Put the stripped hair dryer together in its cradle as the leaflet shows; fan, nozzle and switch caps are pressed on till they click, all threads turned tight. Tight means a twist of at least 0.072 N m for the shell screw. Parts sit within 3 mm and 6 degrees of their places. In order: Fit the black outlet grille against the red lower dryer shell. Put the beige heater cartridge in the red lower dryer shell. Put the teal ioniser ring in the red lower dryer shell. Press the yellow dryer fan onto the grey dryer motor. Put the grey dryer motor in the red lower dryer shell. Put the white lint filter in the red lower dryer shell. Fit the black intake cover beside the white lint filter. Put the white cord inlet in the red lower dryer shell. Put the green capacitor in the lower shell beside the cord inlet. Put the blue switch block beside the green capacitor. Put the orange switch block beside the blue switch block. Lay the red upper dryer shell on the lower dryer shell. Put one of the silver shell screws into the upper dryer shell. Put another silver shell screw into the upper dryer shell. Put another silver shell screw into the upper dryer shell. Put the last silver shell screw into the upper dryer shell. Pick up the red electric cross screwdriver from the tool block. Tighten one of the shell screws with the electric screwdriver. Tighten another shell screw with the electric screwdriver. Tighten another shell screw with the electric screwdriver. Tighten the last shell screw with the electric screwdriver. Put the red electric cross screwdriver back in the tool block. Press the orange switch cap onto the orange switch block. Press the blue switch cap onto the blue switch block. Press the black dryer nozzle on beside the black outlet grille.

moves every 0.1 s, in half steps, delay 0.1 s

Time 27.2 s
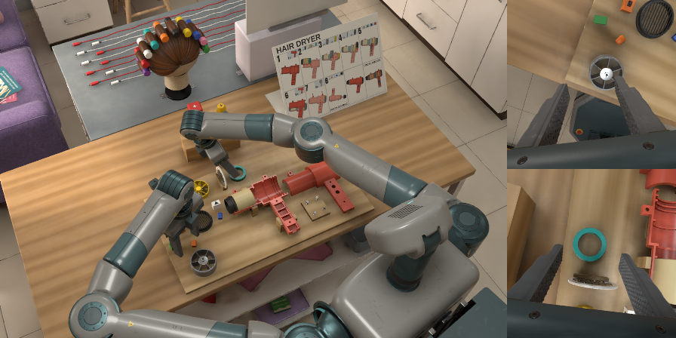C554 R489860512536592517544499410078e547787477 L462836428500600500554500584063e429779351

hold
hold
R504500499
hold
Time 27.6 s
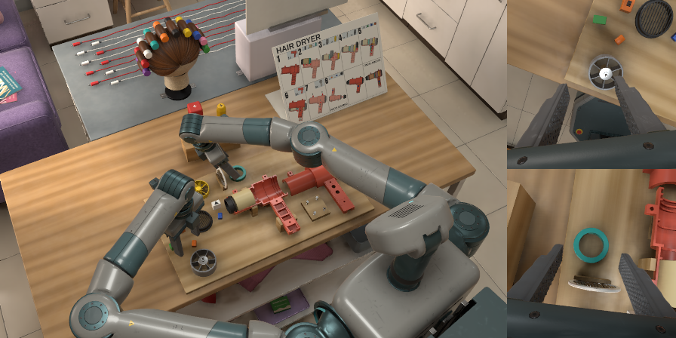C554 R489861512536591518545499411078e547788476 L463836429500600500554500584063e429779351

hold
R509514501
R514530504
R522548507
